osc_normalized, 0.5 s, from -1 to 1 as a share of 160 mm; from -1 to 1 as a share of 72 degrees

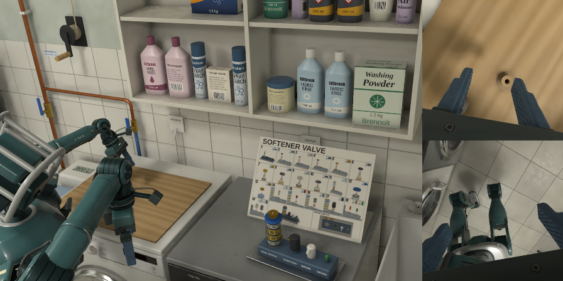R 311 -165 345, 0 0 -100, 0 -100 0, 110. L 314 669 104, 39 -16 -90, -37 -93 1, 51. Base. Camera 380 -1149 1092, 14 88 -45, 98 -20 -9

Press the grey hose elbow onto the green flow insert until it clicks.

[0.000, 0.000, 0.000, 0.000, 0.000, 0.000, -1.00, -0.201, 0.324, -0.061, 0.003, 0.004, -0.251, 0.07, 0.000, 0.000, 0.000]
